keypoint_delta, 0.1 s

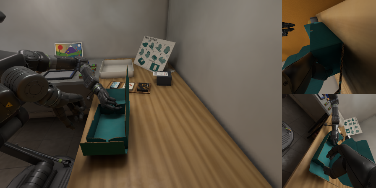R -233 354 408, 24 97 -5, 2 5 100, 31, tips 15 25 123, 23 71 125, 6 72 125, -10 40 65, -22 39 59. L -125 493 681, 88 48 0, 0 -1 100, 0, tips 14 -39 124, 20 -52 125, 4 -51 125, -11 -43 56, -22 -42 51. Base. Camera 539, 0 51 86, 100 1 0

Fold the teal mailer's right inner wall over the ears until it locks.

R525503458503496483504500500t499494500i500503500m500502501r500500501l501500501 L500502500500499505501500496t506474488i500514493m501510494r500500500l501501501 B500500500
